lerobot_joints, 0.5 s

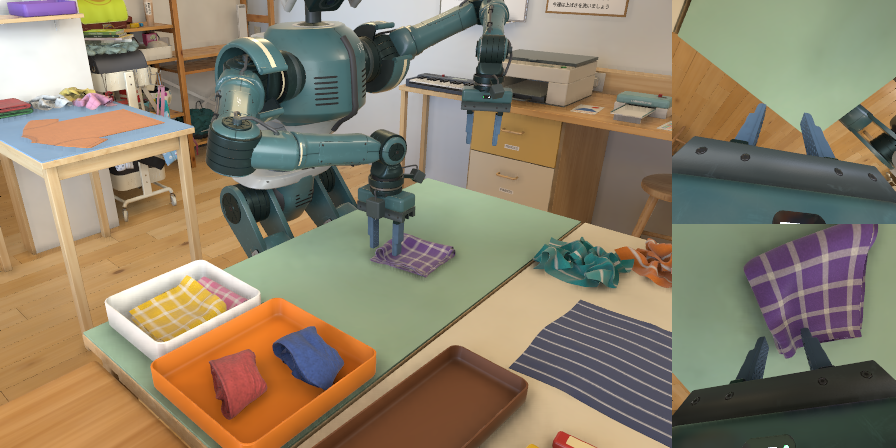R joints 79 46 -95 118 -104 82 -19, 385 -158 28, 2 0 -100, 100 4 2, 46. L joints 129 51 -126 122 109 -75 0, 376 215 169, -1 0 -100, -87 -49 1, 49. Torso joints 292. Base. Camera 1028 -982 565, -62 66 -42, 73 69 -1
{"right_j1.pos": 79.0, "right_j2.pos": 45.7, "right_j3.pos": -95.1, "right_j4.pos": 117.6, "right_j5.pos": -104.1, "right_j6.pos": 81.7, "right_j7.pos": -19.1, "right_grip.pos": 42, "left_j1.pos": 128.8, "left_j2.pos": 51.0, "left_j3.pos": -125.9, "left_j4.pos": 121.6, "left_j5.pos": 109.0, "left_j6.pos": -75.2, "left_j7.pos": -0.2, "left_grip.pos": 45, "t1.pos": 292.5, "forward.pos": 0.0, "left.pos": 0.0, "turn_left.pos": 0.0}

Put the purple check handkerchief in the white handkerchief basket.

{"right_j1.pos": 78.6, "right_j2.pos": 44.6, "right_j3.pos": -94.9, "right_j4.pos": 118.5, "right_j5.pos": -105.7, "right_j6.pos": 81.7, "right_j7.pos": -17.8, "right_grip.pos": 42, "left_j1.pos": 128.8, "left_j2.pos": 51.1, "left_j3.pos": -125.9, "left_j4.pos": 121.6, "left_j5.pos": 109.0, "left_j6.pos": -75.1, "left_j7.pos": -0.2, "left_grip.pos": 45, "t1.pos": 292.9, "forward.pos": 0.1, "left.pos": -0.1, "turn_left.pos": 0.0}
